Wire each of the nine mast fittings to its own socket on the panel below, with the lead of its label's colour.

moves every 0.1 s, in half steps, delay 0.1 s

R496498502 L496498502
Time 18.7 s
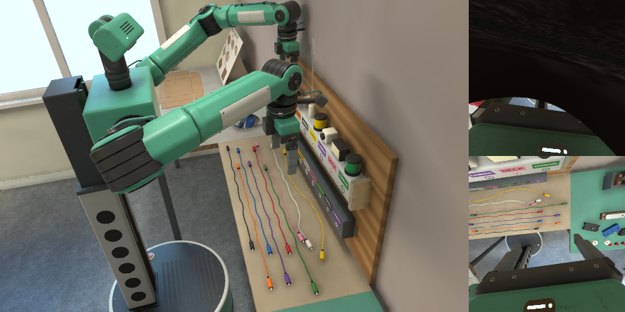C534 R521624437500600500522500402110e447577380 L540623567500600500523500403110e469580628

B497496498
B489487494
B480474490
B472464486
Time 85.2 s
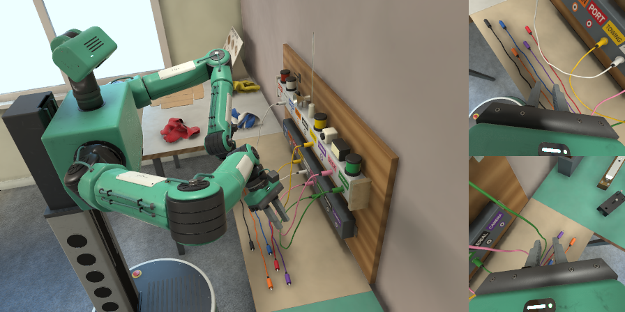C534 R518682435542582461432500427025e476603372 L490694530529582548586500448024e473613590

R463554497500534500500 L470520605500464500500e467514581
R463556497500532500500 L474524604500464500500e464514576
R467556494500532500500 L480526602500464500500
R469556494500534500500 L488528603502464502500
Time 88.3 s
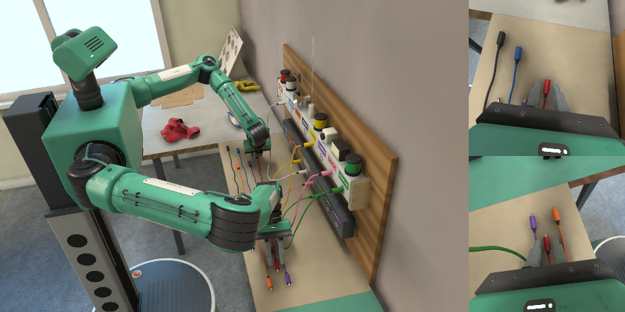C534 R513719432504582443400501494025e488627387 L504720583494582557599500510024e459628617

hold
R498502500
R498502500500500500476 L500498498500500500476
hold
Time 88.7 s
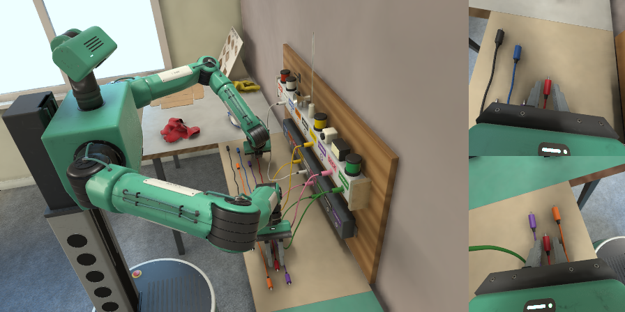C534 R513720432504582443400501494024e488627387 L504721583494582557599500510024e459628617

hold
L498498500
hold
hold
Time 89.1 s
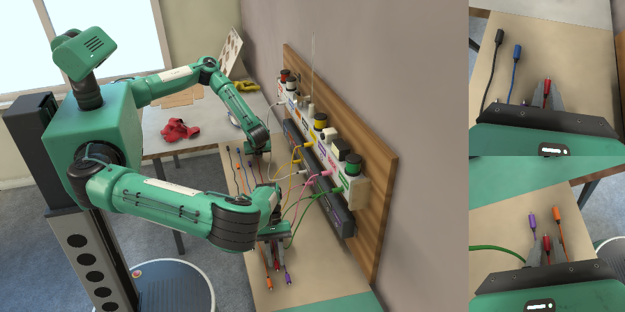C534 R513720432504582443400501494013e488627387 L504721583494582557599500510012e459628617

hold
hold
R496490499 L498492500
R490480497 L496486501
R471468496 L488476498500504500500
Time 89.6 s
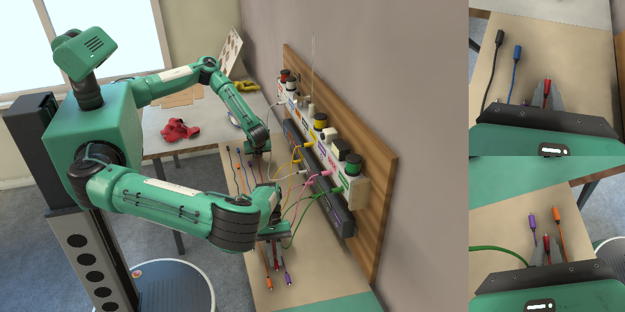C534 R512718432504582443400501494013e488626386 L504720583494582557599500510012e459628617

R451462499500494500500 L475468497500510500500
R453460529500482500500 L463468495500520500500
R466462563498472500500e522478545 L459470495500528500500e484468518
R484462587498468500500e532480570 L474464502500532500500
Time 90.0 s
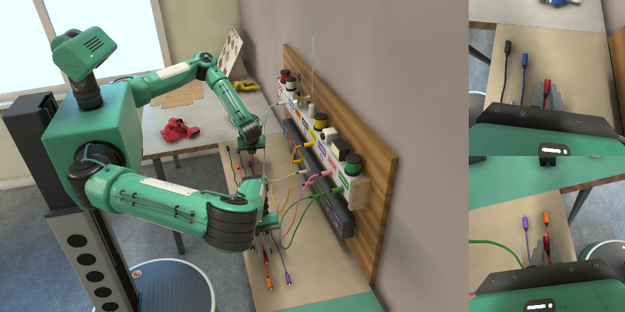C534 R504710438511582444402501482013e489622388 L497713582502582557600500496012e455622622

R497464595498464500500e533480576 L493452509500532500500
R503466596500464500500e529484579 L504444512500530500500
R505466596502464500500e524480575 L512442511500530500500
R505472596500464500500e521484578 L514448512502532500500
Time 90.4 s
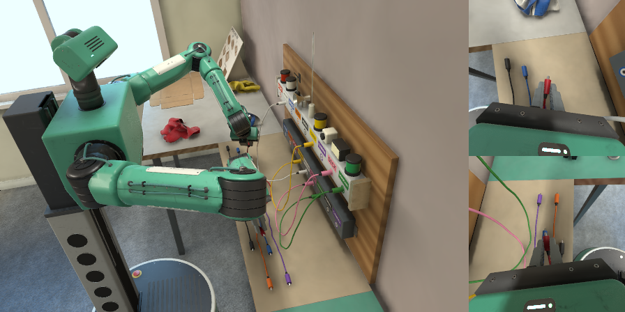C534 R504703459526582448410501456013e495618404 L498703584516582554596500472012e449614627

R509470598500464500500 L518444512502532500500
R511472597500464500500 L520444511500532500500
R513472597500462500500 L522444511500532500500
R515476599500462500500 L522448511500532500500
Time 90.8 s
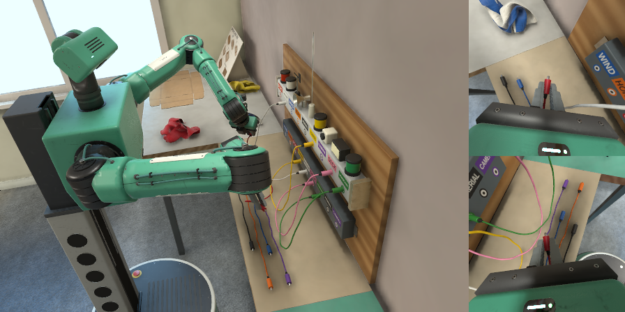C534 R507697481539581457426500433013e498614421 L502691587529582549586500450012e441607632

R517478599502464500500 L524448511500532500500e465472521
R519480598502464500500 L526448511500532500500
R519484598502464500500 L523448509500532500500
R521488598500464500500 L525448509500532498500
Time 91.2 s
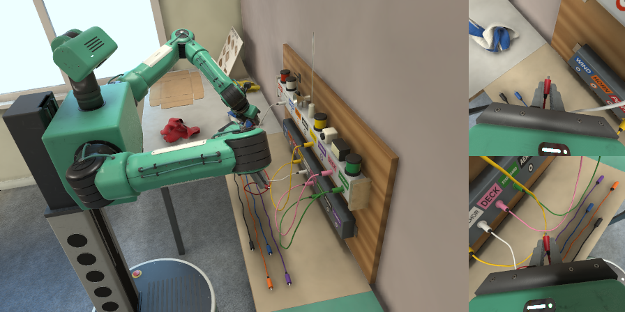C534 R511693503549582469446500416013e498612436 L508680590540582540572500430012e433602637

R525490597500464500500 L525448509500532498500
R528496599502462500500 L528448510502530500500e470484514
R529500597502462500500 L527450508502530500500e471482512
R535504594502464500500 L529450506500532500500
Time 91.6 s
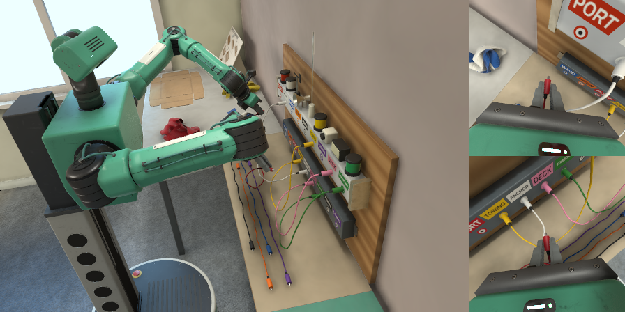C534 R517692525555582483472499404013e497612449 L514669592549582530553500415012e425599641

R537508594502464500500 L527450508500532500500
R543514591502462500500 L526450511500532500500
R546518585502462500500 L524450511500532498500
R548518568502466498500 L521460507500530498500
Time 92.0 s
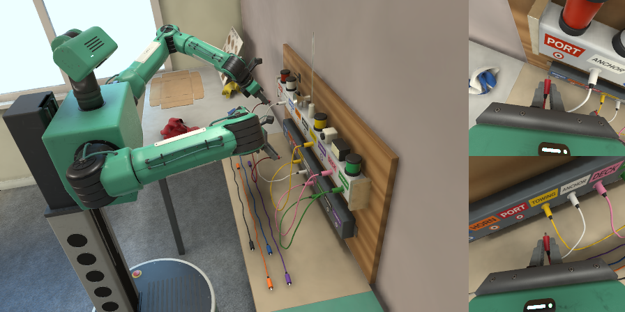C534 R527695545557582499499500400013e495616459 L521659595555582517531499405012e419598644

R545514550502468498500 L519472506502528500500
R536508525502478500500 L517484504502518500500
R525502507500490500500 L512492498500508500500
R512498498500496500500
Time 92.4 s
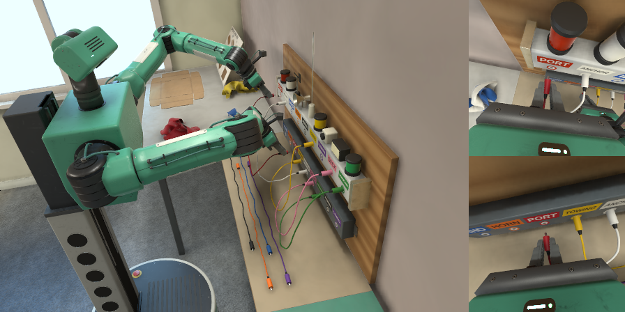C534 R535698553557582508515500401013e495619461 L525655596557582509517499402012e417599645

R502498498 L499498496500502500500
hold
hold
hold
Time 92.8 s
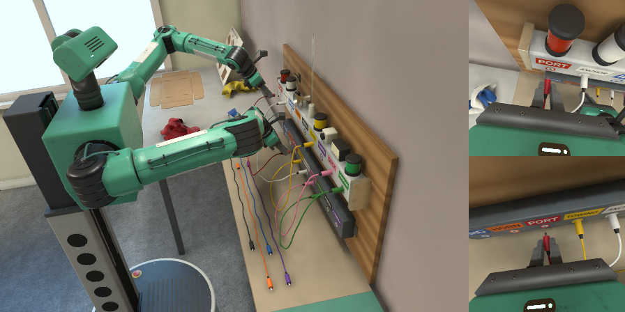C534 R535698553557582509516500401013e495619461 L525655596557582509516499401012e417599645

hold
R499498496
L499498496
hold
R497498496 L497496496
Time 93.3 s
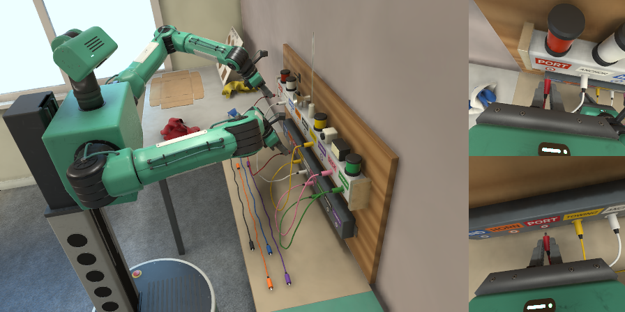C534 R535698552557582509516500401013e495619461 L525655596557582509516499401012e418599644

hold
hold
R504496499 L506498497e511492492
R510496501502500500500 L514500498
R512498500 L516498498
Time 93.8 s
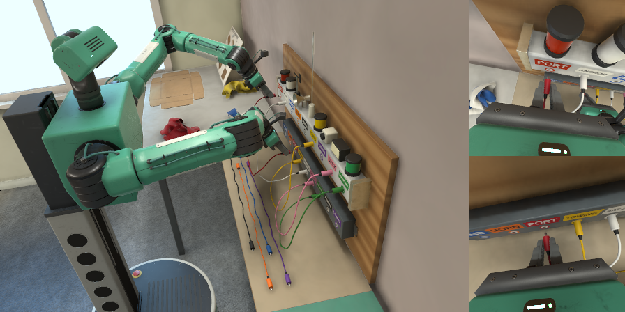C534 R537698553557582509516500401013e495620461 L526655596557582509516499401012e419598643

R512498498 L512498498
R510498501 L510498501
R510498501 L510498501
R512498500 L514496500
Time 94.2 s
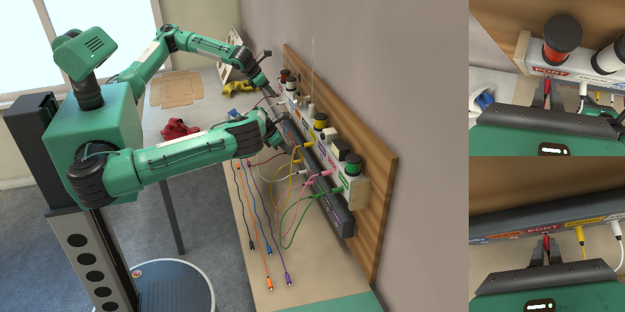C534 R539698553557582509516500401013e495620461 L529656596557582509517499401012e421598643

R518498502 L518496500
R524496501 L522496501
R527496502 L527496502502500498500
R527496502 L525496503
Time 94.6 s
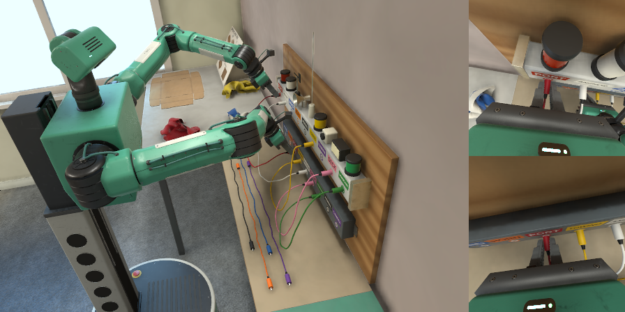C534 R541698554556583509516500401013e494622462 L531656596555583509517500401012e423598641

R525496503 L525496503
R525496503
L525498503
hold
hold
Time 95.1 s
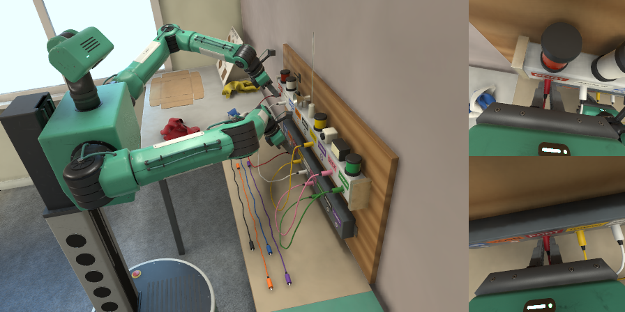C534 R541698554555583508516500401013e494622463 L531656596554584509517500401012e424598641

hold
R518496500 L516498500
R512496498 L508498499
R506496497 L504498497
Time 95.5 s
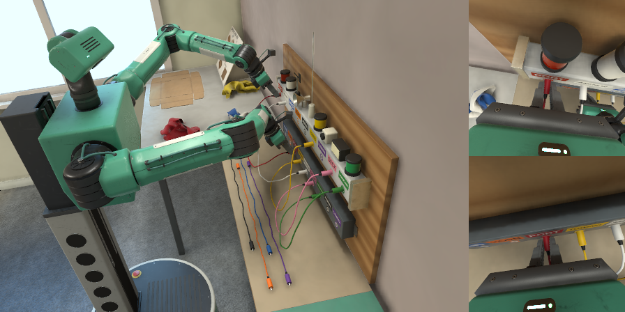C534 R541698554555583509516500401013e494622462 L531656596555583509517500401012e424598641

R504496497501500496512 L500496498499500496512
hold
L497498496
hold
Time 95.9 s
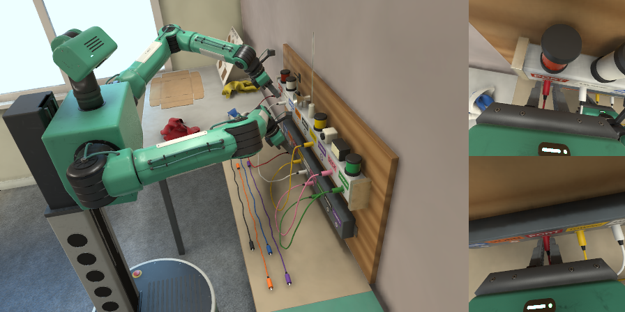C534 R541698554556582509516500401013e495621462 L532656596556582509517499401024e423598642

hold
hold
R497498496
R489490495 L492492497
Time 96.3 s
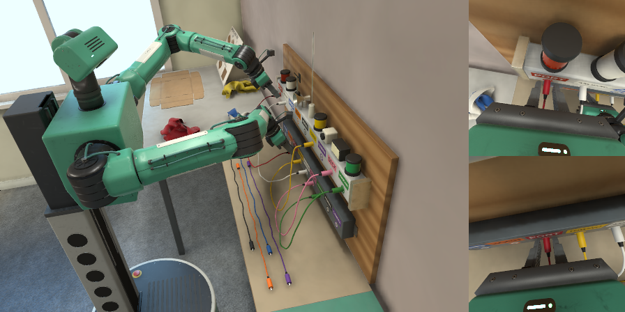C534 R542698554557582509516500401025e494621462 L531656596556582509517499401024e422598642

R479480493 L485486496
R462464487500506500500 L475478493502496500500e490488501
R448454477500514500500 L463474493500492500500e484486502
R441462452500524500500 L450486489500484500500e484490504
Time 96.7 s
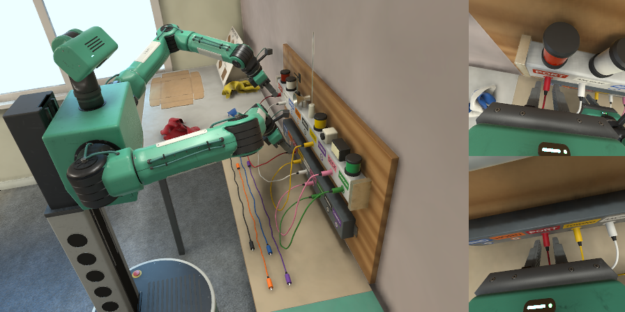C534 R536692552557582508513500401025e495615460 L528653596556582510519500402024e419596643

R439476424500532500500 L440506486500474500500
R447492406500536500500 L441520482500468500500
R458506397500536502500 L445530481500468500496
R463512392500536502500 L449538481500470500500
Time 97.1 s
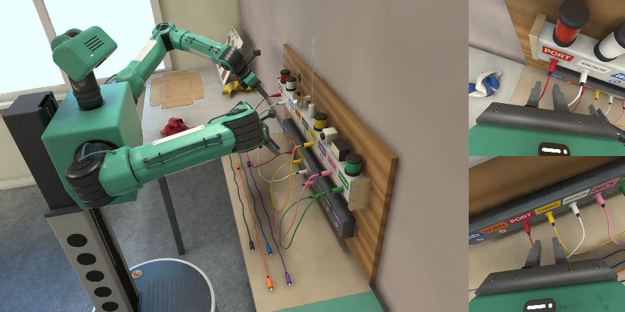C534 R524689536558581495490501401025e496610450 L515655593553582521537499407023e418596643

R465514392500536500500 L451542480500470500500e521496489
R467514391498536500500 L455542478500468500500e532496484
R471514389498538502500 L457544478500468502500e540502480
R473514389500538502500 L461548477500468502500e546510480
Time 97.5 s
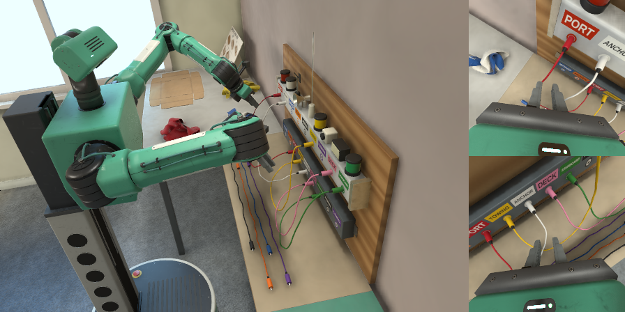C534 R517692513554582480464501407025e498610437 L505664589547582533558499419020e423596641

R473514391500536500500 L465550477500468500500e547510477
R473514389498536500500 L468554476500470500500e553512473
R475516390498536502500 L470554476500470500500e555516470
R477516390500536502500 L472554475500468500500e556520468
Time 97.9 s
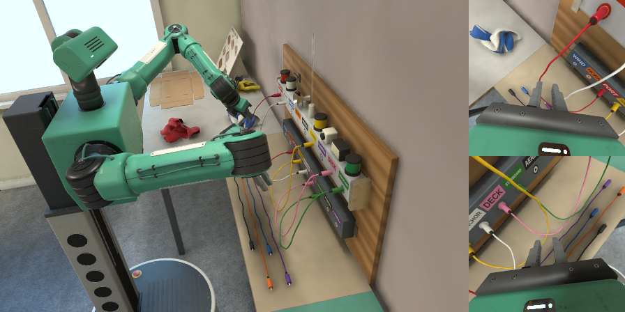C534 R511695489546582466440501420025e498612422 L498676585538582543575500434020e434599635

R477516390500536500500 L474554475500468500500e556524466
R479516392498536500500 L476554473500468500500e556528466
R481516394498536500500 L476554473500468500500e555532462
R483518393500536500500 L476556473500470500500e551536463
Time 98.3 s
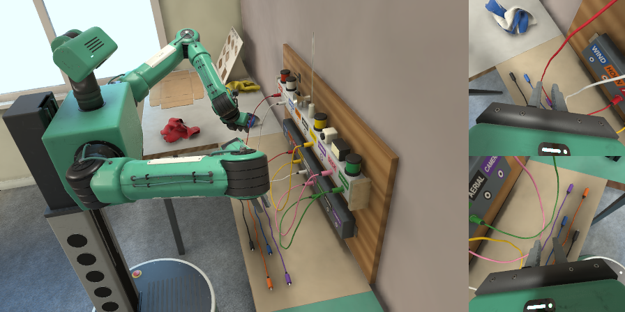C534 R507699466535582455421501439025e495614405 L493688579526582551589500455020e446604628

R485518393500534500500 L478556473500470500500e546540467
R490520394498534500500 L480554470500470500500e545542464
R494524396498536500500 L480554470500468500500e542546464
R500528397500536500500 L482556470500468500500e539544462
